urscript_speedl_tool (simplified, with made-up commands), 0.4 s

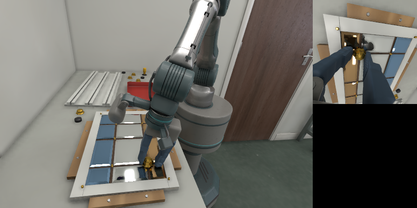R -6 367 341, -22 98 0, -98 -22 3, 33. Base. Camera 405, 4 48 88, 100 -8 0

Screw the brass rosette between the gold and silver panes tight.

speedl(in_tool([0.025, -0.004, -0.001, 0.04, 0.35, -1.67]), a=5)
rq_move(160)
set_base([0.000, 0.000, 0.000])
